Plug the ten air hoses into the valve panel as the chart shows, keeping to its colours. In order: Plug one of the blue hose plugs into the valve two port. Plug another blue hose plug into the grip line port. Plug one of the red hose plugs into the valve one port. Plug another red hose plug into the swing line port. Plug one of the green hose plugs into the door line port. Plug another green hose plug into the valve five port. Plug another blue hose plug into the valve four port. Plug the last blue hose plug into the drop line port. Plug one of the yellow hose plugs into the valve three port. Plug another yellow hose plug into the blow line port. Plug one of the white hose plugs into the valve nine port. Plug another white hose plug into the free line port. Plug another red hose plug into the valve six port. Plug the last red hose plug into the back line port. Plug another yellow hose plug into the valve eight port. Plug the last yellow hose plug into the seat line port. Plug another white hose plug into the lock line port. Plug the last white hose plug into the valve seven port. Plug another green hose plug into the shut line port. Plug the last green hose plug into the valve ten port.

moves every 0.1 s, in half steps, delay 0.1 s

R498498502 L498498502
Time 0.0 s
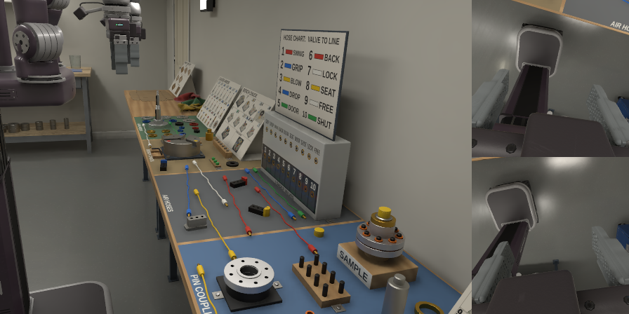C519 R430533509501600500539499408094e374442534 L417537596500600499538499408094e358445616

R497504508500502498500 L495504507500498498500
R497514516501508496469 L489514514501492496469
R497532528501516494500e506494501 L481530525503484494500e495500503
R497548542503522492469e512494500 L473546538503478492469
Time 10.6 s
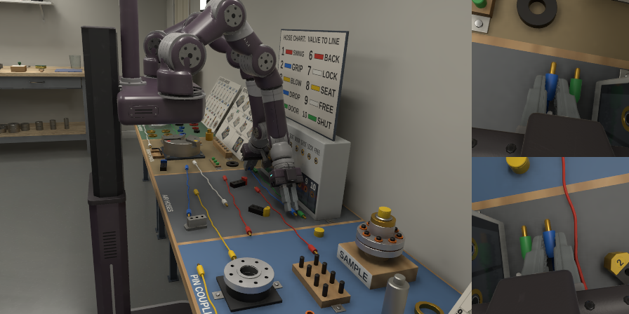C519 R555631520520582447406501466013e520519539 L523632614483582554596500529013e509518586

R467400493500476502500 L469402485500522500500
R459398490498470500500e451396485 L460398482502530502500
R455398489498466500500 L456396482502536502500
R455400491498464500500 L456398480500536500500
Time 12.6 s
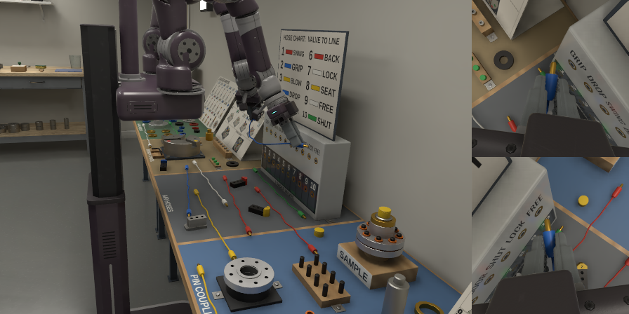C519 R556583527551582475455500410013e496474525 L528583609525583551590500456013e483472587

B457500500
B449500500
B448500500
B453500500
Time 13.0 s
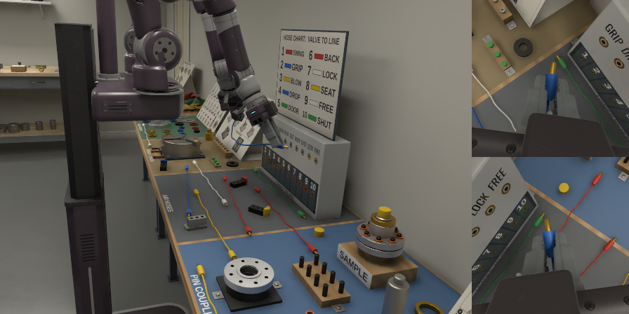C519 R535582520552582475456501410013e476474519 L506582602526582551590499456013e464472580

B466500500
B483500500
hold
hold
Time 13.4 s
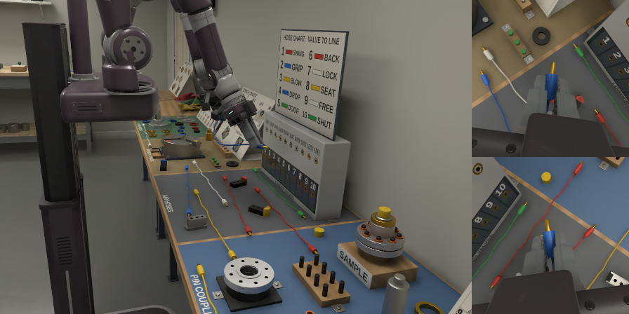C519 R527582517551582475456500410013e469475516 L498582599525582551590500456013e456472578

hold
hold
hold
hold
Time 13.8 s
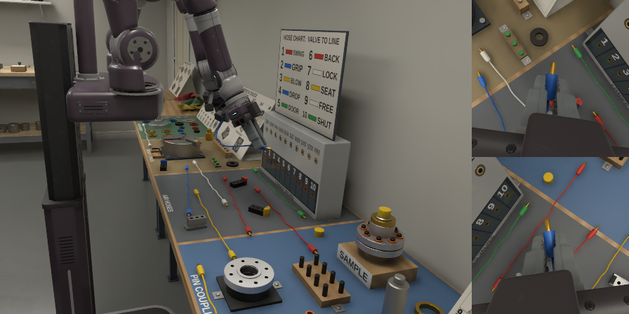C519 R528583517551582475455500410013e468474516 L499583600525582551590500456013e456472578

hold
hold
hold
hold
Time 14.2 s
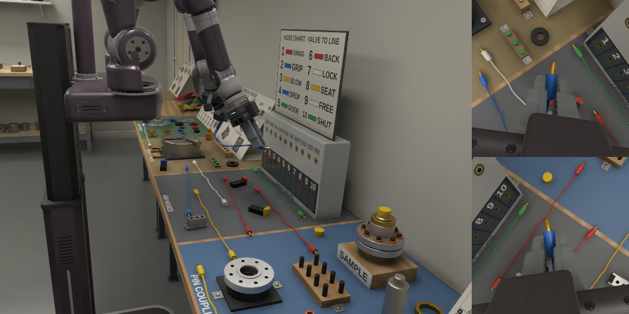C519 R528583517551582475456500410013e468475516 L499583600525582551590500456013e456472578

hold
R496496516500496500500 L499496506500504500500
R497496534500490500500e506496519 L502494516500510500500
R498498562500482500500e505498529 L509492531500518500500
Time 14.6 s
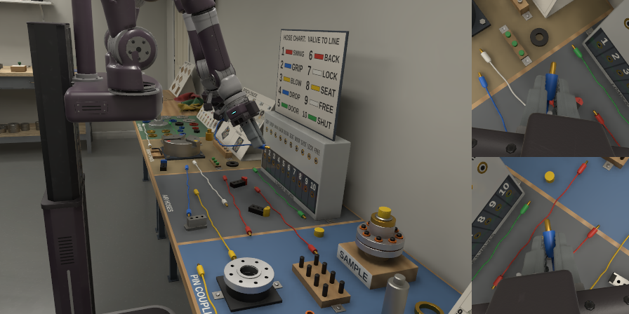C519 R528582520552582476458500409014e469474518 L500582601527582550588500453013e456471579

R497498586500476500500e501502534 L514490542500522500500
R496496602500472500500e496504540 L515488550500526500500
R495494608502470500500e500502542 L517486552500530500500
R495496612502468500500 L515486552500532500500
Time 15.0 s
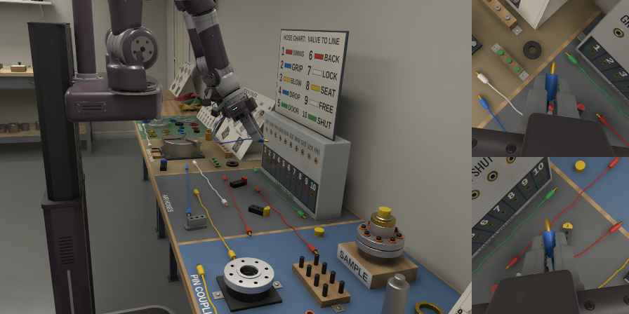C519 R527582540555582486476499403013e469474526 L504580611535583544578500437013e452470587

R497496612502468500500 L517486550500530498500
R497496612502466500500 L519486550500530498500
R495494612502466500500 L519484550500530500500
R495494614502468498500 L517484550500530500500
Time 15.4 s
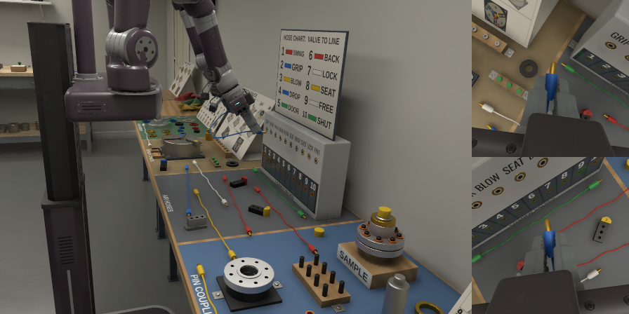C519 R527582564557582499499499400013e469476536 L508577622545583534561500421013e447470596

R495494614502468498500 L517486550500530500500
R495496612502468500500 L517486550500530500500
R495498608502468500500 L515486548500530500500
R499510592502472500500 L514490542502526498500
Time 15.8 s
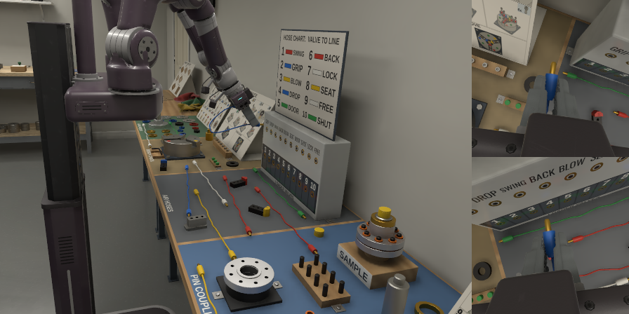C519 R526582588556582512521499402013e470480545 L512575633551583523542500409013e441474603

R501524574502478500500 L511498533502520498500
R505546547502486500500 L508506519500512500500
R512564525502492498500 L507512507
R515578512 L506518501
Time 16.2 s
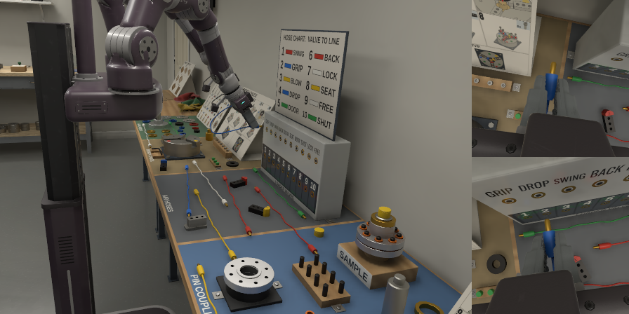C519 R528591600554582518532499405013e473490552 L514576639553583518532500405013e439480605

R514582503 L504520498
R512582501 L504520498
R512582501 L502520498
R514578501 L502520498
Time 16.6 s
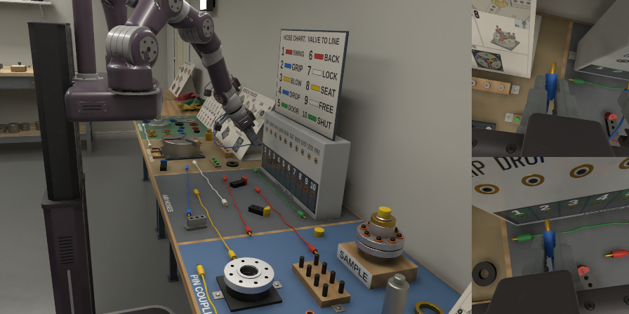C519 R531609601554582518532499405014e476507555 L516581639553583518533500406013e441484606

R512570501e515568510 L502518500e508506503
R510554501 L502512498e512506505
R506534499 L500506498
R502514496
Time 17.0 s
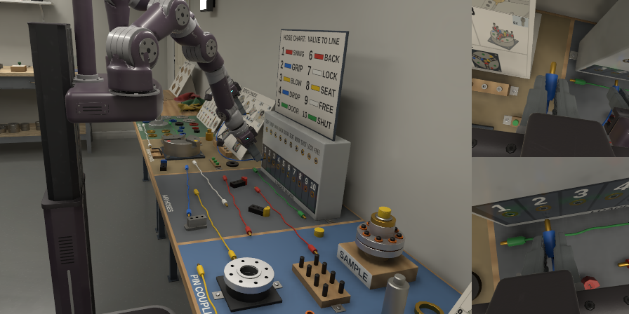C519 R533621602555582518532500405014e478518556 L517584640553583518533500406013e443486607

R498504496 L496500498
hold
hold
hold
hold
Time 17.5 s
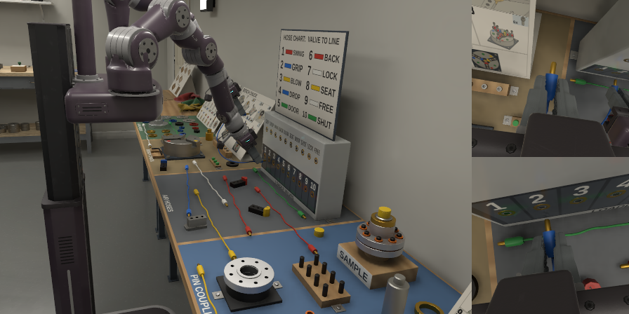C519 R533622602555582519532500405014e478519556 L516585640553583518533500406013e443486607

R500496496 L499496494
hold
hold
R498498496 L498498496
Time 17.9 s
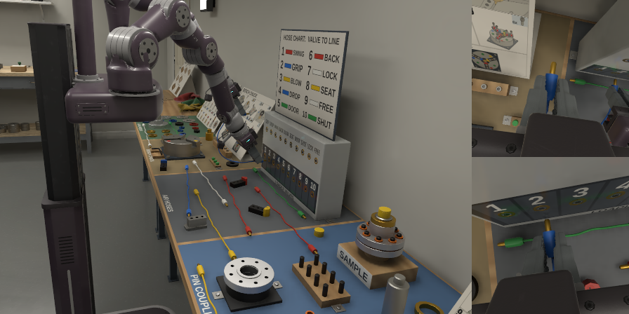C519 R533622601555582519532500405014e478519556 L516584639553583518533500406013e443486606

hold
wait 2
R500498500
R502496504500500502500
R503494506
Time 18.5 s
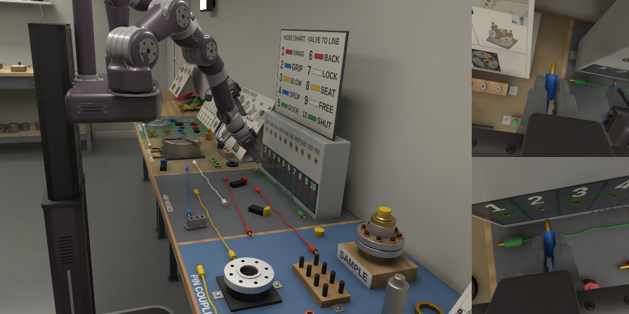C519 R533622602555582519532500405013e478519557 L516585639553583518533500406013e443486606

R505494507502502502500
R506496503
R508496501
R510496501
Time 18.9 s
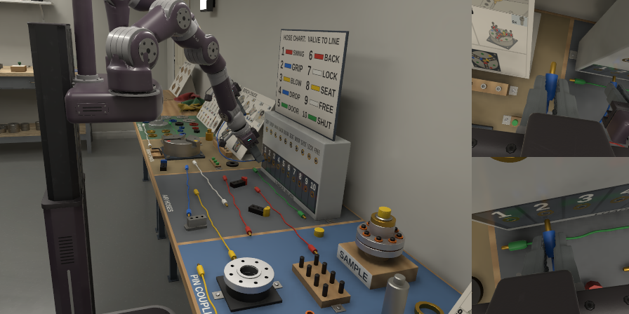C519 R535621603553582518532501405014e480519557 L516585639553583518533500406013e443486606

R510498501
R510498501
R510496501
R510496501
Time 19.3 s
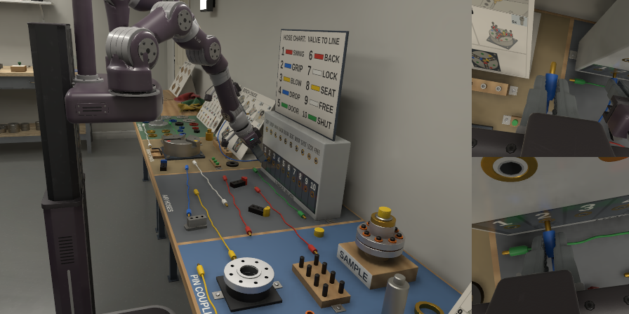C519 R537621604553582519532501405014e481519558 L516585639553583518533500406013e443486606

R512496503
R516496504
R518496504
R514496503
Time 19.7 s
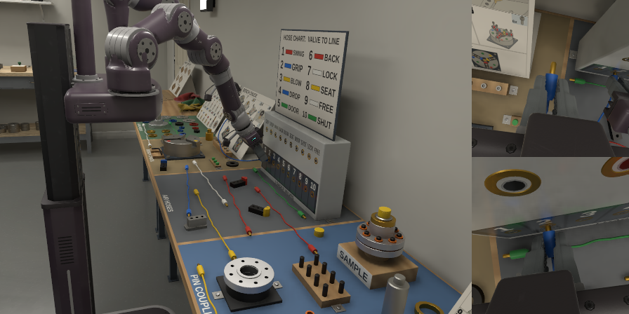C519 R538621604553583518532501405014e482519558 L516584639553583518533500406013e443486606

R516496504
R518494504
R520494506 L502500498500502500500
R521494506
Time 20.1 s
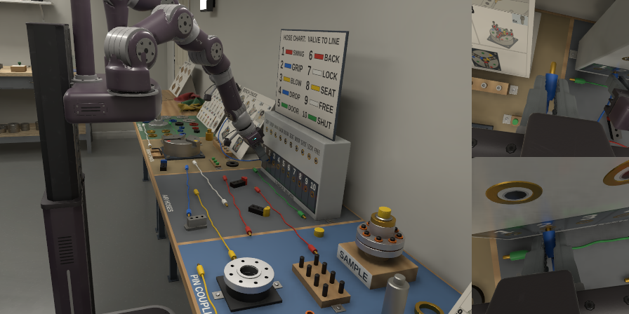C519 R539621604552583518532501405014e483519559 L516584639554582518533500405013e443486606

R523494506
R525494509
R525494507
R523492506
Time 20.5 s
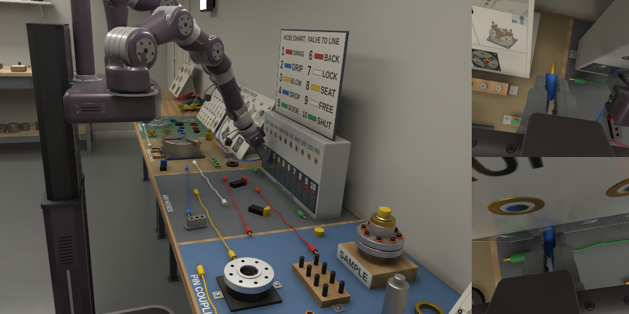C519 R540621605552584518532501405014e484519559 L516584639554582518532500405013e442486606

R527492509
R529492509
R531492509503500494500
R533492511
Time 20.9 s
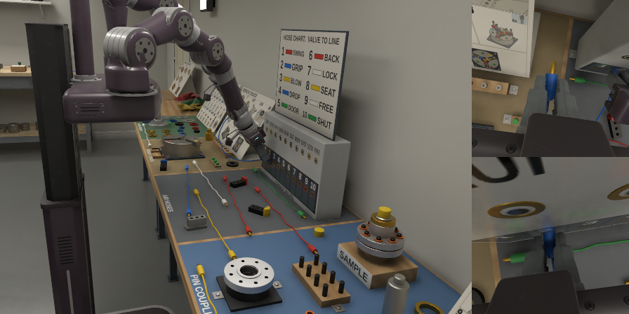C519 R540621605551584518532501405014e485519559 L515584639554582518532500405013e442486606

R506502499500500500500
hold
hold
hold
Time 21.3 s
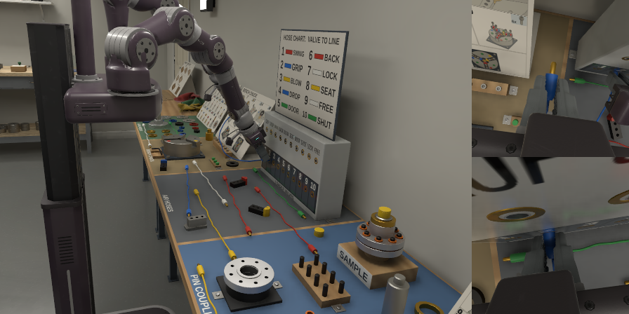C519 R540621605550585518533501405014e484519559 L516585639554583518532500405013e443486607

hold
hold
R502500498
R498500496
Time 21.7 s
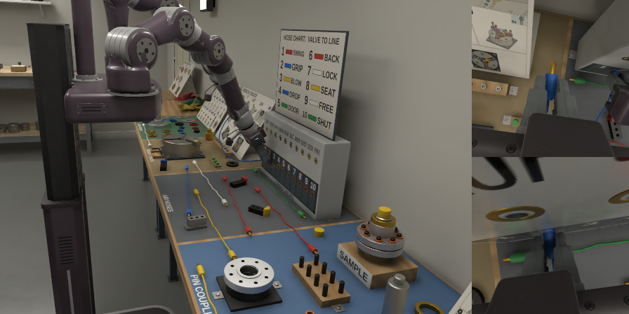C519 R540621605551584518533501405014e484519559 L516585639554582518532500405013e442486607

hold
hold
hold
R498500496500500500516
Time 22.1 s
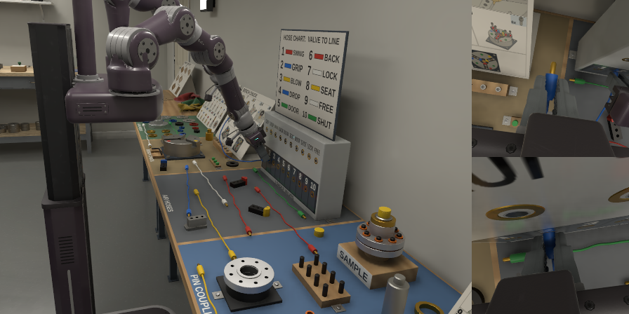C519 R540621605551584518532501405014e484519559 L516585639554583518532500405013e442486606

hold
hold
hold
R498494498
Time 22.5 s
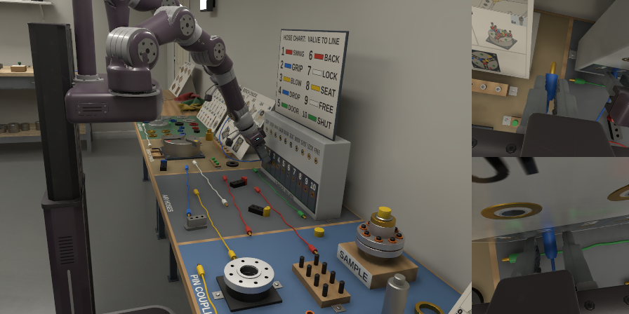C519 R540622604551584518532501405030e484519559 L516585639554583518532500405013e442486606

R496486498
R490468495
R487446493
R481422492
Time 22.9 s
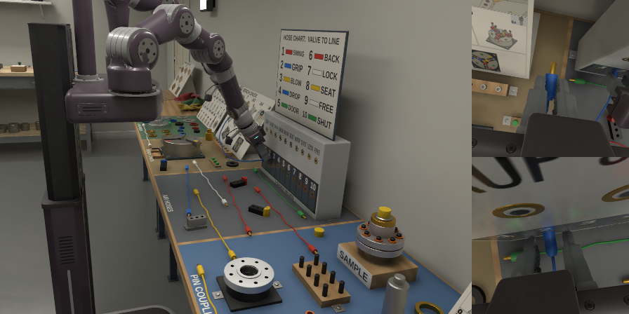C519 R539617604551584518532501405030e483513558 L516585639554583518532500405013e442486606

R475406489
R471394489
R469390487
R472396479
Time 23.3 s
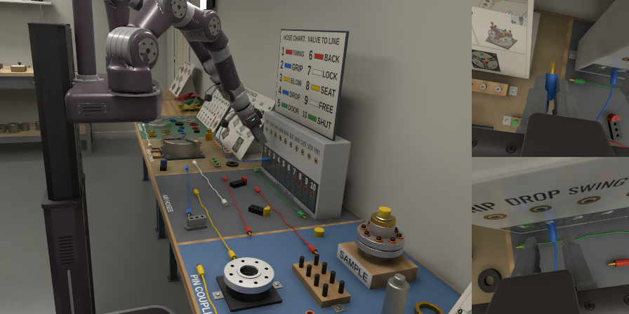C519 R534598603551584519533501406030e478493555 L516585639554583518532500405013e442486606

R477408466
R486424442 L501498490
R496444417 L506498477
R502458400e494448435 L516500455
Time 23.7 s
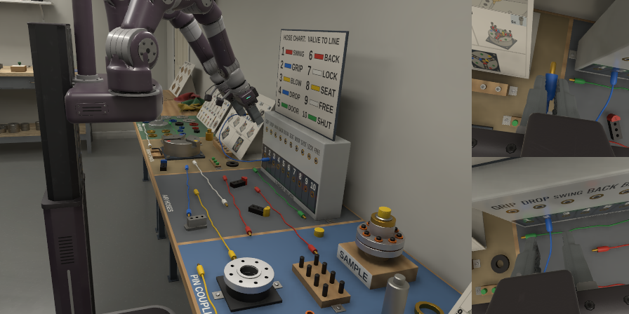C519 R530580594551584519533501406030e473477545 L517585638554583518532500405013e443486606

R505466390e493456433 L527504430
R505472392e489464433 L533508413
R504476400 L537510407
R504480422 L536514419500502498500
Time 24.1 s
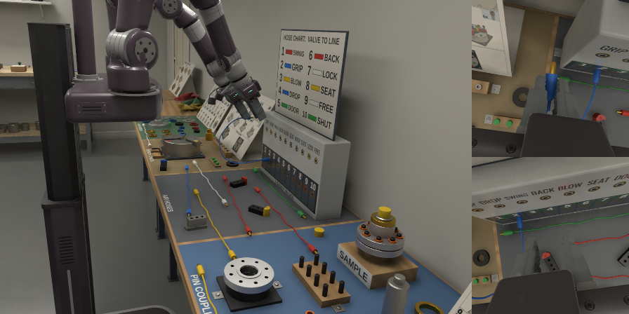C519 R531573573551584519533501406030e470469530 L523586623553583518532500405013e449486599

R501488450 L528524440
R499494474 L519530466
L511526487
R498498498 L504516498
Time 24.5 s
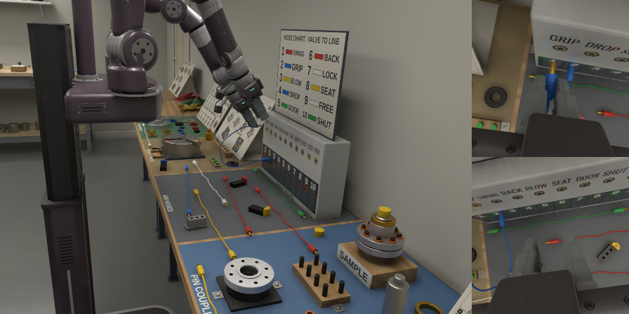C519 R532571563551584519533501406030e469467525 L528592612553583518532500405013e453491596

R496498498498500500500 L500506502
R496498498
hold
hold
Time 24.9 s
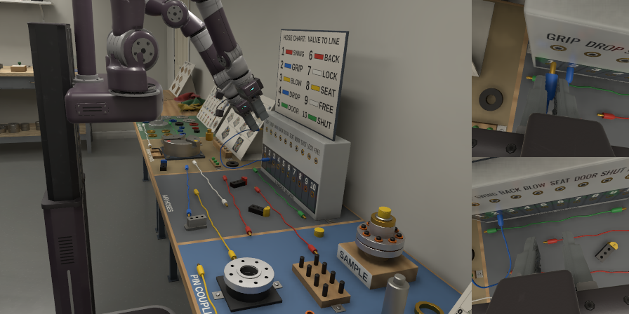C519 R531571563551584518533500406030e469467525 L529594612554582518532500405013e453493596

hold
hold
R498498502
L498498500
R498498500
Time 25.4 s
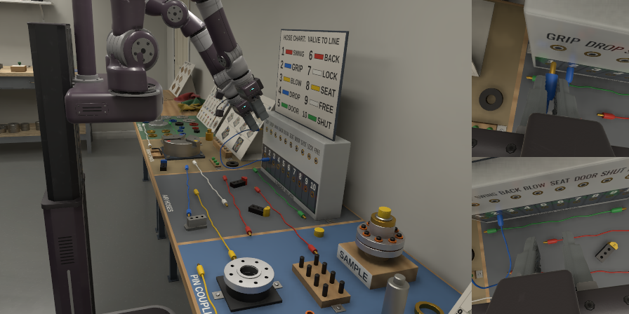C519 R531571563551584518533500405030e469467525 L529594612554582518532500405013e453493596

hold
L498498500
hold
L502498500
L506498499
L506498499502500498500
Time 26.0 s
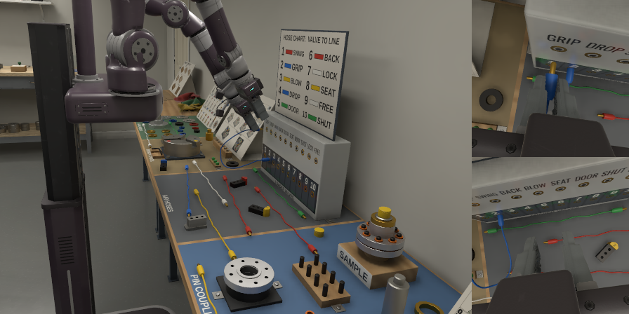C519 R531571563551584518533500405030e469467525 L530594613554582518532500405013e454493596

L506500499
L506498499500500498500
L506498501
L508498503
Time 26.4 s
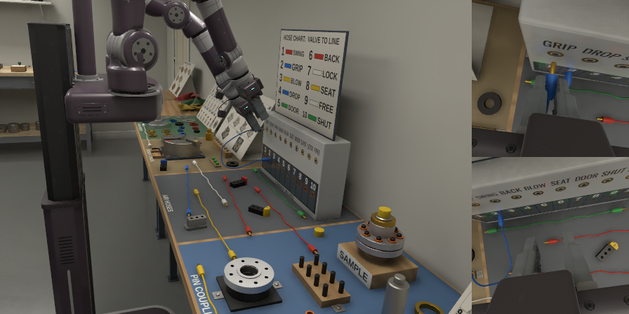C519 R532571563551584518533500405030e469467525 L531594613555582518532500405013e455494596

L508498503
L510498503
L510498503
L510496503
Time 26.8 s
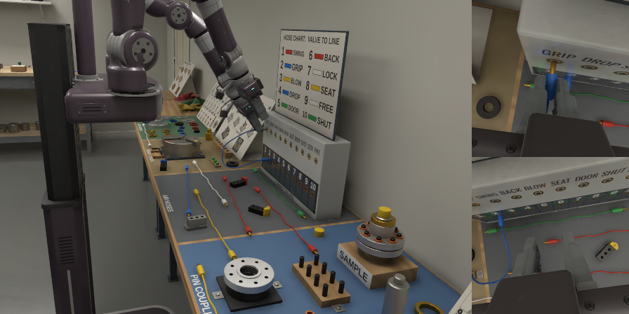C519 R532571563551584518533500405030e469467525 L534594614555582518532500405013e457494596

L508496501
L510496503
L514494503
L516494506
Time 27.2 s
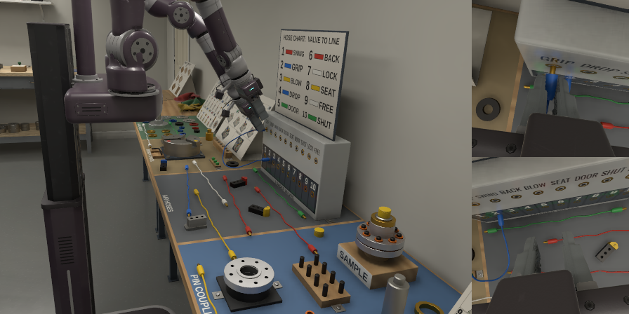C519 R531570563551584518533500405030e469467526 L535594614554582518532500405013e459493597

L518494506
L516494506
L518494506
L520494506
